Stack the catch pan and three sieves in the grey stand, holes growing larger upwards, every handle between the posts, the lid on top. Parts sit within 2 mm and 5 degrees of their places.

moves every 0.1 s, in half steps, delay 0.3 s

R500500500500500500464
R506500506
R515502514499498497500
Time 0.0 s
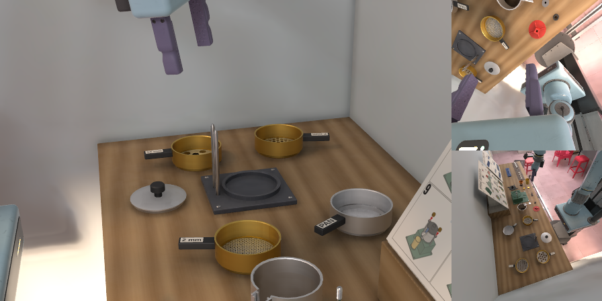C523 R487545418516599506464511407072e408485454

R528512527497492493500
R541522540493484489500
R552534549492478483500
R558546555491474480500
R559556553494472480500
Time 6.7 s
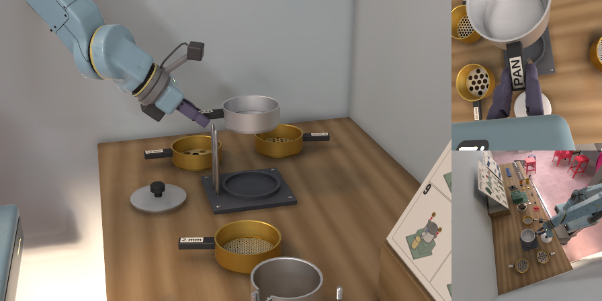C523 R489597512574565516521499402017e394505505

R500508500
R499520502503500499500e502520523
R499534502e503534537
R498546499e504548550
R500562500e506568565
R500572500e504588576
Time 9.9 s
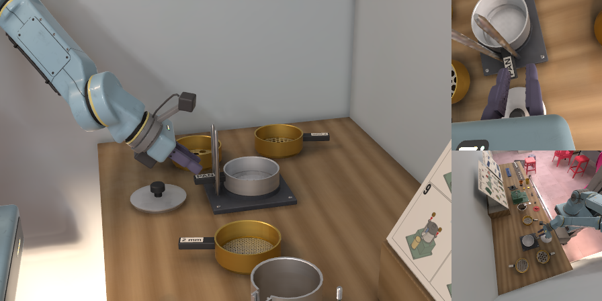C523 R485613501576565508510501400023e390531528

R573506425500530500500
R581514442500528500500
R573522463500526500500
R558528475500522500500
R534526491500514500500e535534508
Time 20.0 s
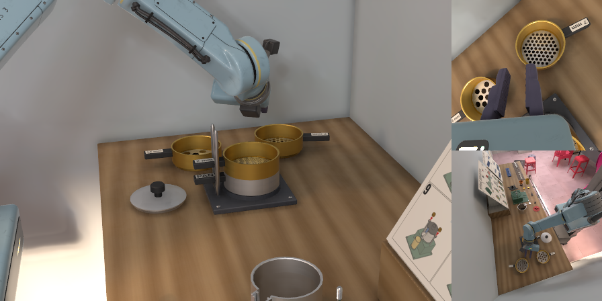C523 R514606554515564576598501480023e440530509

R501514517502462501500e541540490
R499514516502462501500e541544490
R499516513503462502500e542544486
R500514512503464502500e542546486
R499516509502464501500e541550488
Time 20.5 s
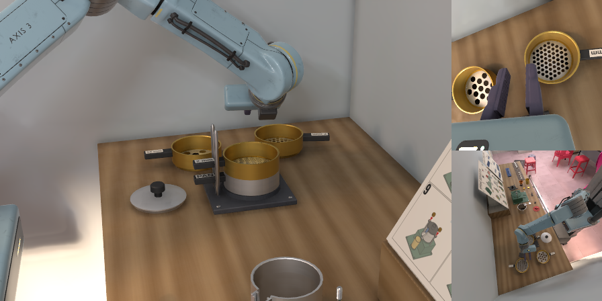C523 R514610559487563577599501515023e452539506

R496518510502464501500
R497516505502468501500
R499514502502474501500
R500512500503482499500
R500510500502490501500
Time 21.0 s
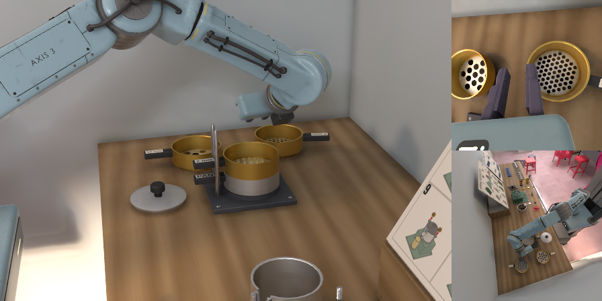C523 R513614562462561569588502547023e463552503

R499506502500496500500
hold
hold
hold
R500512500501500498500
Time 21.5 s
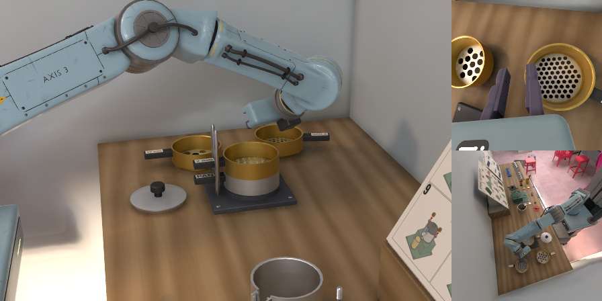C523 R513617562454561564582501558023e465558501

R500526500
R501538498501500498500
R501542498502500497500
R500536500
R500524500500500500477
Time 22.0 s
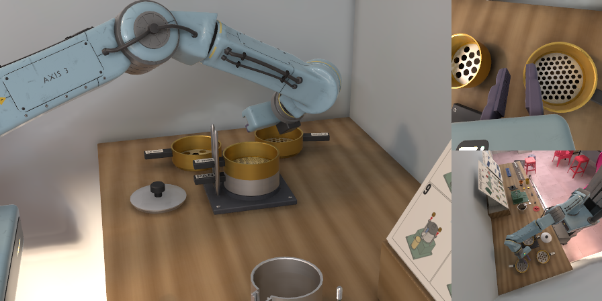C523 R513620562454561565582500558023e466560502

R495512497
R492504495
hold
hold
hold
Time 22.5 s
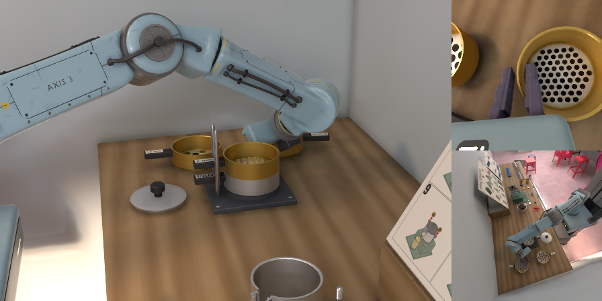C523 R512627561455561565582499558006e466562502

R500486500
R500472500
R499462502501510498500
R496460502499520497500
R494464501499528497500e462440519
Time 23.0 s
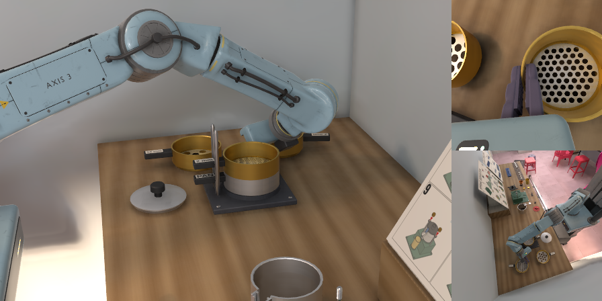C523 R512626561454561565582499558005e466560502

R494472501500534500500
R494478501500536500500
R494478499498538499500
R494478499499538497500
R494478499501536498500
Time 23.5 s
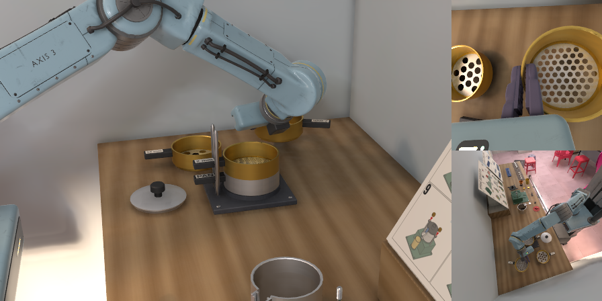C523 R511617562471561574593499537005e456545506

R496480495500536500500
R499480494498538499500
R498480496499538497500
R497480493499536497500e448474519
R498480492500536500500
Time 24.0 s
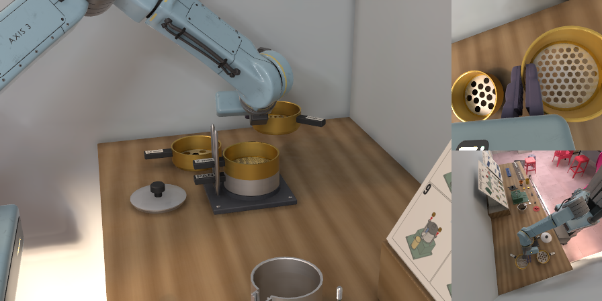C523 R510611561499561579600499502005e443533509

R498480492500538500500
R500482488499538497500
R502482489499538497500
R503482488498538499500
R501484487498536499500
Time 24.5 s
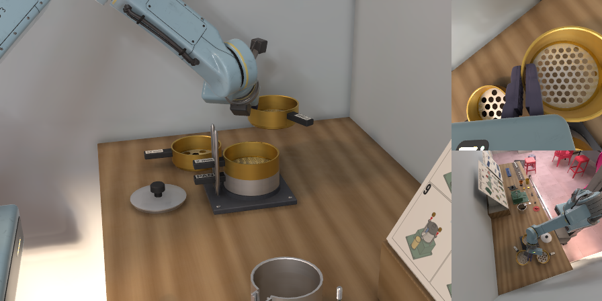C523 R509606559527561575594499467005e430526513

R502482485499536497500
R502482485501538498500
R503484483500538500500e454498516
R506486483498538499500
R506486483498538499500
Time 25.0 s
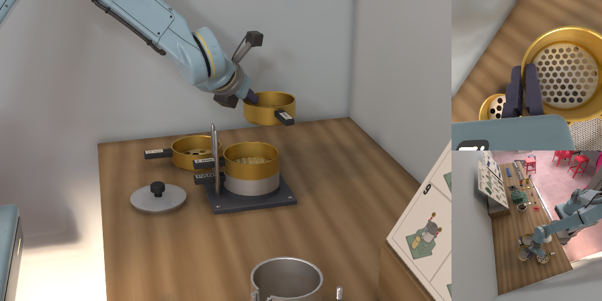C523 R510601555551561561577499436005e417523517

R504484482498536499500
R506484480498536499500
R507486478498538499500
R505488477498538499500
R505488477499538497500
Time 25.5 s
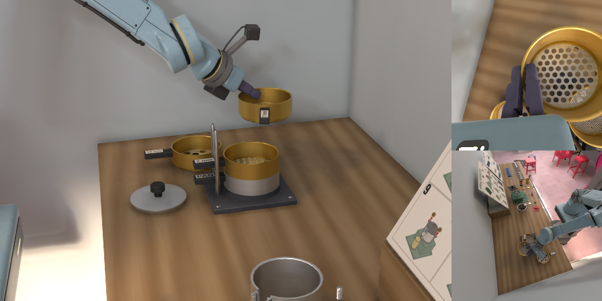C523 R511597550569561539550499413005e409522519

R506488475499536497500
R504490474498536499500
R505490473500538500500
R505490473500538500500
R505492473497536501500e522494488
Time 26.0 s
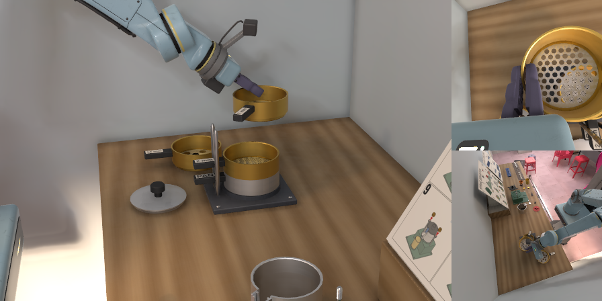C523 R513594543579561513517499401005e408520517

R505492473497536501500e528494485
R506494471498538499500e533496485
R505496470500538500500e535498486
R505498470500538500500e538502488
R506498471498536499500e540506489
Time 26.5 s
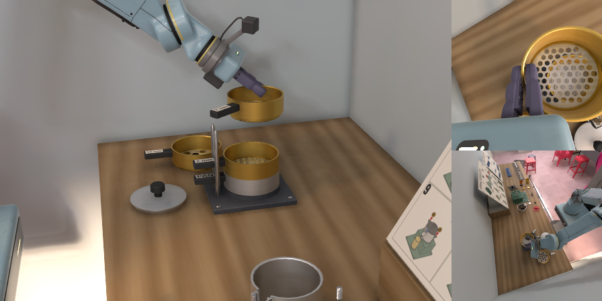C523 R515592536578561484481499402005e414518514

R505502473498536499500e539512494
R504504474500536500500e538516496
R503508480499530502500e534516498
R502508485497524501500e533516497
R502508489498518499500e525514497
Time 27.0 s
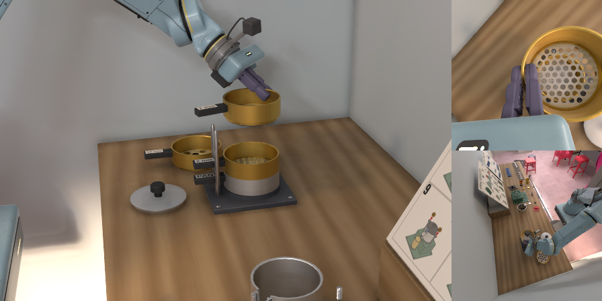C523 R516592528568561458448500415005e424520512

R503508492500512500500e518510497
hold
R500502500
hold
hold
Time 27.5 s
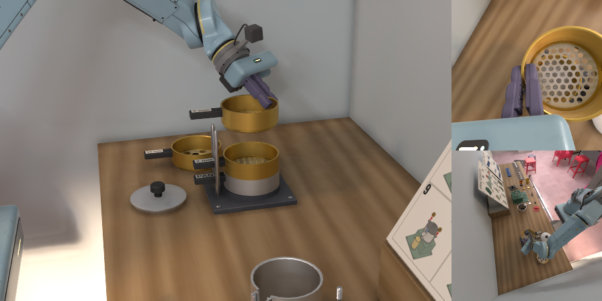C523 R517595525559561447433500425005e429523511

R498504499500498500500
R499512502503496499500e507496493
R499524502e514500492
R501534498e515512502
R500544500
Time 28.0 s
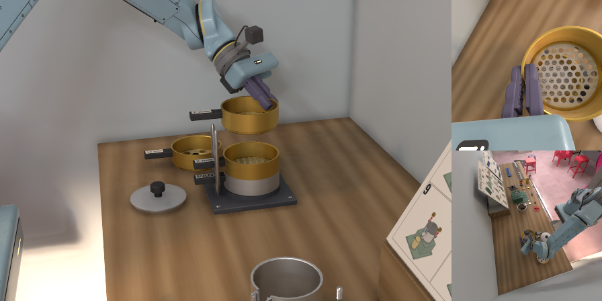C523 R517596525560561448434500425005e430523511

R499546502
R497538501
R498526499
R500516500
R500512500
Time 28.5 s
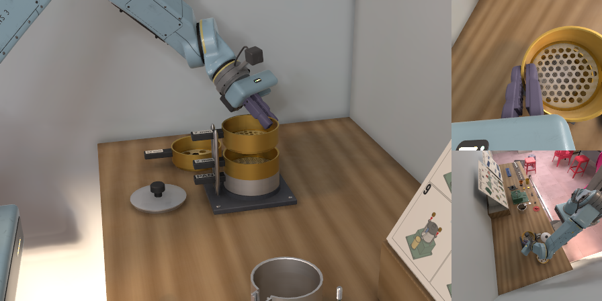C523 R517606525560561449435501424005e433528513

R500506500
hold
hold
R500502500500500500517
hold
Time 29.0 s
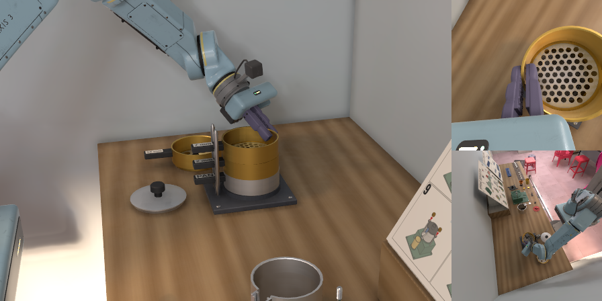C523 R517610525560561449435501424005e433529514

hold
hold
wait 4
R500486500
R498472499500498500500
R497456498500492500500
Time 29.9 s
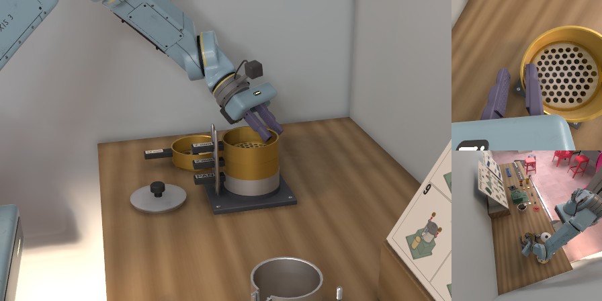C523 R517610525560561449435501424023e433529514

R494450501502486501500
R487456509502476501500
R482466514501466503500
R472476518501462503500
R467484522501460503500
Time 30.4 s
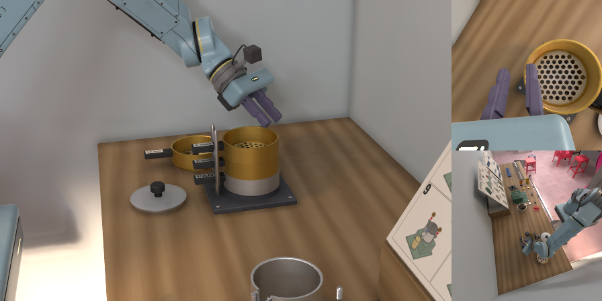C523 R516600525564562454441501419023e429520509

R464494524501460503500
R462502523502462504500
R462508523503462502500
R461514525502462501500
R462522523501462503500
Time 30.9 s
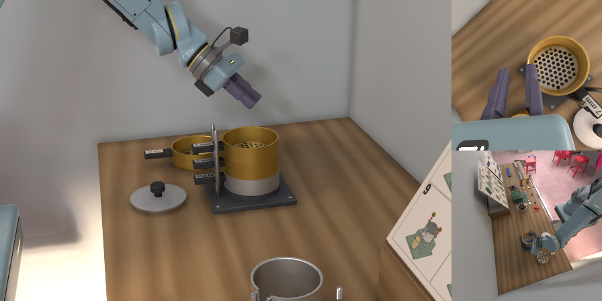C523 R507596531575563480474501404023e420509502

R464526520501464503500
R468530518501466503500e508494486
R469534519498466503500e537492471
R479538515499464502500e557496465
R479542515501462503500e567504464
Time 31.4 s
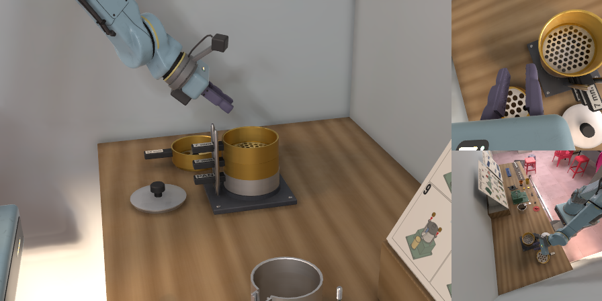C523 R497601537576565507509501400023e416507501

R482544514501464503500e572510465
R486540510501470503500e571516466
R493534507502478501500e562518473
R498526503502486501500e547516482
R501516503502492501500e528512489
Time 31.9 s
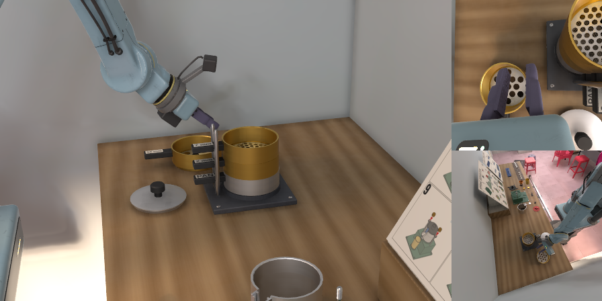C523 R491612541568567530540501408023e433508492

R502506501500496500500
R500502500
hold
hold
hold
